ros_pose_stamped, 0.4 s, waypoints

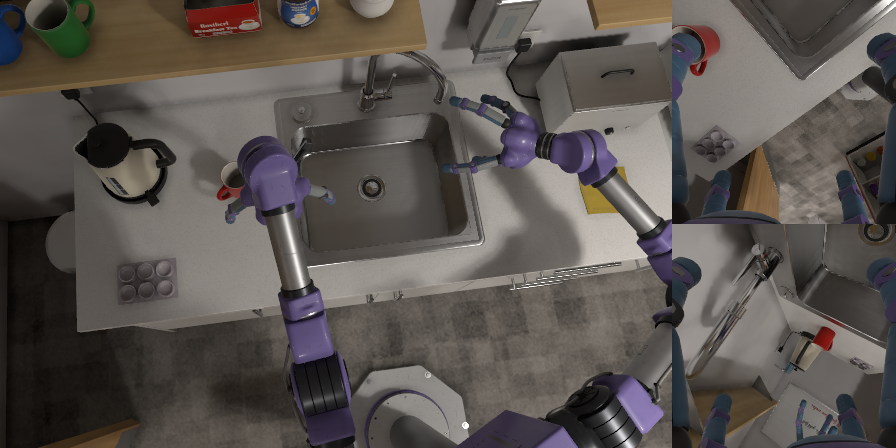R 674 -479 1148, 74 41 -54, -43 90 9, 195, tips 0 -110 179, 109 0 179, 0 109 179, -109 0 179. L 738 10 1240, 0 0 -100, -38 -93 0, 195, tips 0 110 179, 110 0 179, 0 -110 179, -110 0 179. Camera 420 97 2381, 19 -14 -97, -56 -83 1
right_pose: {position: {x: 0.6736, y: -0.4791, z: 1.1483}, orientation: {x: -0.176, y: 0.859, z: 0.145, w: 0.459}}
right_gripper: {position: 0.1954}
right_thumb: {thumb_x: 0.0000, thumb_y: -0.1096, thumb_z: 0.1789}
right_index: {index_x: 0.1095, index_y: 0.0000, index_z: 0.1790}
right_middle: {middle_x: 0.0001, middle_y: 0.1094, middle_z: 0.1790}
right_ring: {ring_x: -0.1094, ring_y: 0.0000, ring_z: 0.1790}
left_pose: {position: {x: 0.7376, y: 0.0101, z: 1.2404}, orientation: {x: -0.981, y: 0.194, z: 0.000, w: 0.001}}
left_gripper: {position: 0.1954}
left_thumb: {thumb_x: 0.0000, thumb_y: 0.1098, thumb_z: 0.1788}
left_index: {index_x: 0.1099, index_y: 0.0000, index_z: 0.1788}
left_middle: {middle_x: 0.0000, middle_y: -0.1099, middle_z: 0.1788}
left_ring: {ring_x: -0.1099, ring_y: 0.0000, ring_z: 0.1788}

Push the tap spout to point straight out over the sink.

right_pose: {position: {x: 0.7037, y: -0.4369, z: 1.1689}, orientation: {x: -0.204, y: 0.794, z: 0.141, w: 0.555}}
right_index: {index_x: 0.1094, index_y: 0.0000, index_z: 0.1790}
left_pose: {position: {x: 0.7376, y: 0.0100, z: 1.2404}, orientation: {x: -0.981, y: 0.194, z: 0.000, w: 0.000}}
